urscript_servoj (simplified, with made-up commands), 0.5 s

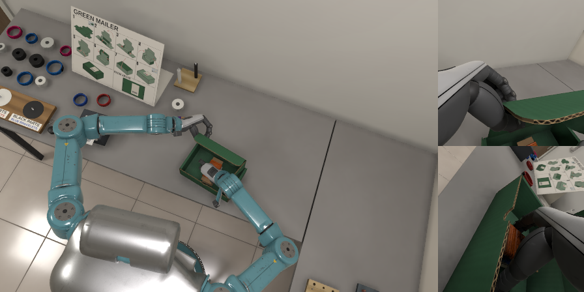R joints 63 29 -76 101 53 -50 -10, 485 -11 15, 22 -1 -98, 25 97 4, 96, tips 15 -16 121, 21 100 126, 4 106 126. L joints 83 44 -86 101 62 -26 83, 573 45 174, -4 -79 -62, -100 5 0, 5, tips 9 -16 125, 19 -35 106, 6 -37 104. Torso joints 273. Base. Camera 109 -167 1381, 34 13 -93, 47 -88 5
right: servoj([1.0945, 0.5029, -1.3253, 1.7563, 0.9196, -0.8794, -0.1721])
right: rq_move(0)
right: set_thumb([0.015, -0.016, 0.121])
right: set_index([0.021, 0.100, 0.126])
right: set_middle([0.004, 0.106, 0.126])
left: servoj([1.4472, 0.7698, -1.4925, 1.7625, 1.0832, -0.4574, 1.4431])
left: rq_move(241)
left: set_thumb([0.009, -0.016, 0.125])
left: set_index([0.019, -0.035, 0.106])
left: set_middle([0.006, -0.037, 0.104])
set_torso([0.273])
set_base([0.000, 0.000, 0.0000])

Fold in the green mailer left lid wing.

right: servoj([1.0731, 0.5067, -1.3329, 1.7341, 0.9197, -0.8481, -0.1902])
right: rq_move(20)
right: set_thumb([0.019, -0.007, 0.123])
right: set_index([0.022, 0.090, 0.128])
left: servoj([1.4499, 0.7686, -1.4948, 1.7572, 1.0909, -0.4552, 1.4374])
left: rq_move(255)
left: set_thumb([0.028, -0.022, 0.125])
left: set_index([0.018, -0.031, 0.105])
left: set_middle([0.005, -0.040, 0.107])
set_base([0.000, 0.000, -0.0001])
